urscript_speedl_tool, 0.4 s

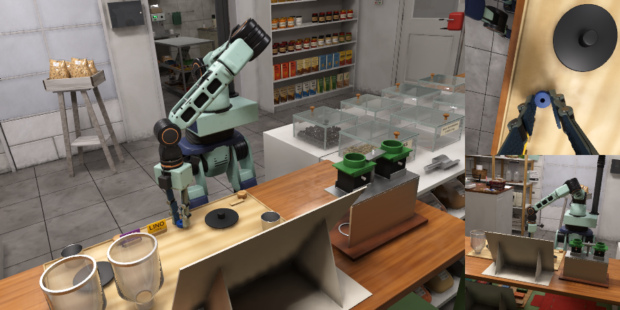R -205 611 925, 0 100 -1, 86 0 -50, 27. Base. Camera 647, -3 41 91, 100 8 0

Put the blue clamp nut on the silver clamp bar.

speedl(in_tool([0.006, 0.006, -0.092, 0.00, 0.00, -0.14]), a=5)
rq_move(255)
set_base([0.000, 0.000, 0.000])
